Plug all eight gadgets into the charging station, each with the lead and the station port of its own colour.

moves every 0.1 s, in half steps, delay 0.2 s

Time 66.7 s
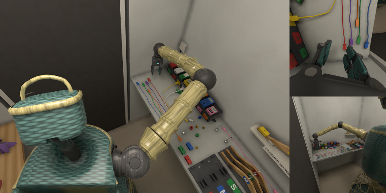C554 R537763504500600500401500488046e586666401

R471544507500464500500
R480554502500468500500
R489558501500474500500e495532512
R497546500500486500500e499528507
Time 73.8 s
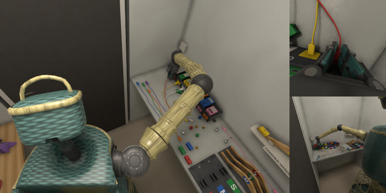C554 R574785512499600499454501589016e587679403

R522500514
R519500511
R507500504
R496500499e508492491
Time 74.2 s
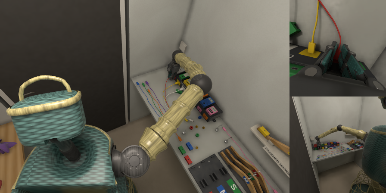C554 R575785512498600498454501589016e587680404

R494500498504500495500
hold
hold
R496498499500500500517
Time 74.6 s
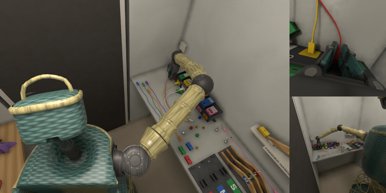C554 R575785512500600500454500589016e588679403

R496494499
R496474499
R497450497500500500515
R495426490500506500500
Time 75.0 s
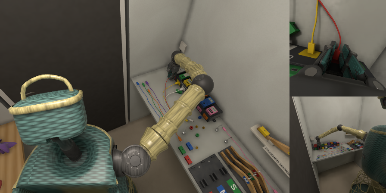C554 R575785512500600500454500589031e588679403

R494412476500512500500e519454469
R503418447500518500500e539452444
R513436419498524499500e555456423
R523464402498526499500e562470414
